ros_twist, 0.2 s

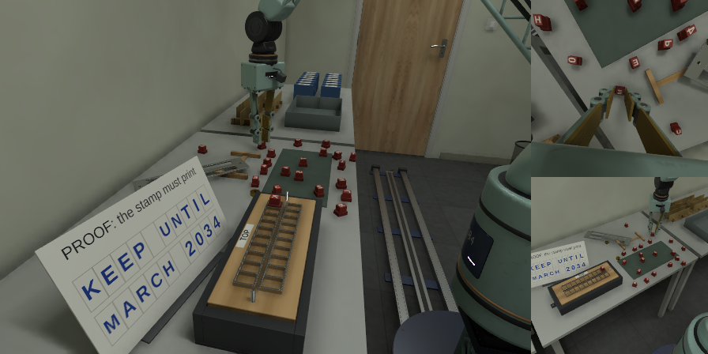R 748 -286 45, 0 0 -100, 58 82 0, 27. Base. Camera 511 770 413, 18 -88 -43, -98 -22 3

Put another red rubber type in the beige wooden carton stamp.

twist: {linear: {x: 0.001, y: 0.002, z: -0.031}, angular: {x: 0.00, y: 0.00, z: 0.00}}
gripper: {position: 0.027}
cmd_vel: {linear: {x: 0.000, y: 0.000}, angular: {z: 0.00}}
